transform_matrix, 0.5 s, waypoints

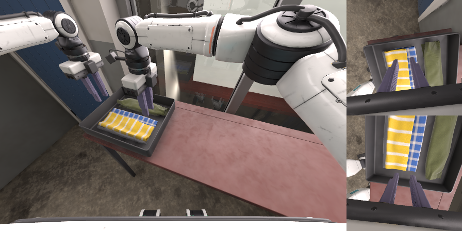R 477 102 942, -3 1 -100, 94 -35 -4, 30. L 562 327 943, -3 1 -100, 94 -35 -3, 30. Base. Head 0 49. Camera 148 0 1280, 66 0 -75, 0 -100 0
right matrix: 0.351 0.936 -0.033 0.477 0.936 -0.351 0.012 0.102 0.000 -0.035 -0.999 0.942; gripper: 0.030
left matrix: 0.347 0.938 -0.026 0.562 0.938 -0.347 0.007 0.327 -0.003 -0.027 -1.000 0.943; gripper: 0.030
base: 0.000 0.000 0.000
head: -0.002 0.851

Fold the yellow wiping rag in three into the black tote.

right matrix: 0.350 0.937 -0.003 0.475 0.937 -0.350 -0.001 0.103 -0.002 -0.002 -1.000 0.956
left matrix: 0.348 0.938 0.000 0.560 0.938 -0.348 -0.004 0.327 -0.004 0.001 -1.000 0.957
